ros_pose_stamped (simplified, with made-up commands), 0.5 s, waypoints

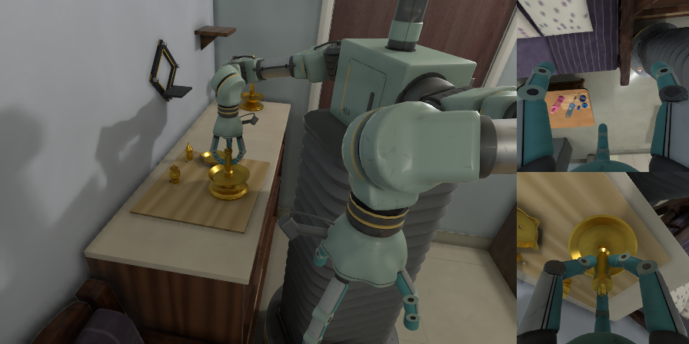R 396 -186 122, 0 0 -100, 25 97 0, 22, tips 0 -19 145, 16 7 145, -17 9 145. L 357 446 253, 0 0 -100, 0 -100 0, 142, tips 0 82 147, 71 -41 147, -71 -41 147. Base. Camera 557 666 624, -25 -81 -53, -96 27 5
right_pose: {position: {x: 0.3957, y: -0.1862, z: 0.1223}, orientation: {x: -0.123, y: -0.992, z: -0.001, w: 0.002}}
right_gripper: {position: 0.0216}
right_thumb: {thumb_x: 0.0000, thumb_y: -0.0194, thumb_z: 0.1453}
right_index: {index_x: 0.0164, index_y: 0.0074, index_z: 0.1445}
right_middle: {middle_x: -0.0170, middle_y: 0.0087, middle_z: 0.1452}
left_pose: {position: {x: 0.3573, y: 0.4457, z: 0.2530}, orientation: {x: 1.000, y: 0.001, z: -0.001, w: 0.001}}
left_gripper: {position: 0.1421}
left_thumb: {thumb_x: 0.0000, thumb_y: 0.0820, thumb_z: 0.1466}
left_index: {index_x: 0.0711, index_y: -0.0410, index_z: 0.1465}
left_middle: {middle_x: -0.0711, middle_y: -0.0410, middle_z: 0.1465}
base: {forward: 0.0000, left: 0.0000, turn_left: 0.000}

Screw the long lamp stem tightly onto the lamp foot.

right_pose: {position: {x: 0.3966, y: -0.1863, z: 0.1136}, orientation: {x: -0.071, y: -0.997, z: -0.001, w: 0.002}}
right_gripper: {position: 0.0407}
right_thumb: {thumb_x: 0.0000, thumb_y: -0.0285, thumb_z: 0.1461}
right_index: {index_x: 0.0246, index_y: 0.0146, index_z: 0.1458}
right_middle: {middle_x: -0.0240, middle_y: 0.0132, middle_z: 0.1461}
left_pose: {position: {x: 0.3576, y: 0.4457, z: 0.2529}, orientation: {x: 1.000, y: 0.001, z: 0.000, w: 0.001}}
base: {forward: 0.0000, left: -0.0001, turn_left: 0.000}
